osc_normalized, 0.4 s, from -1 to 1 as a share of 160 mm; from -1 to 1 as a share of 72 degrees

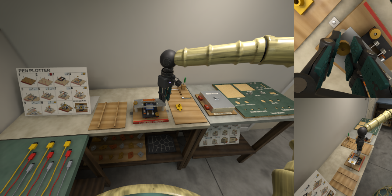R 661 -136 127, 0 0 -100, -52 85 0, 20. Base. Head -3 39. Camera 136 -5 550, 78 -4 -63, -5 -100 0

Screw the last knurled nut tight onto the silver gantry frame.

[0.001, -0.002, -0.052, 0.000, 0.000, 0.000, 1.00, 0.000, 0.000, 0.000, 0.000, 0.000]
